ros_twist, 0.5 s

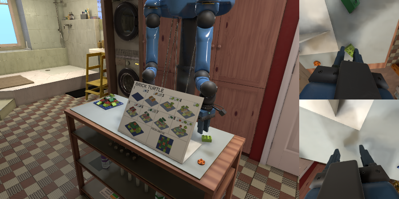R 445 58 66, 0 1 -100, 52 -86 -1, 63. L 460 441 65, 0 -1 -100, -95 31 -1, 29. Base. Camera 1266 768 554, -71 -61 -36, -65 76 0

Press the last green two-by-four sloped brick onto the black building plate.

right_twist: {linear: {x: 0.000, y: 0.000, z: 0.000}, angular: {x: 0.00, y: 0.00, z: 0.00}}
right_gripper: {position: 0.063}
left_twist: {linear: {x: 0.000, y: 0.000, z: 0.000}, angular: {x: 0.00, y: 0.00, z: 0.00}}
left_gripper: {position: 0.029}
cmd_vel: {linear: {x: 0.000, y: 0.240}, angular: {z: -0.008}}
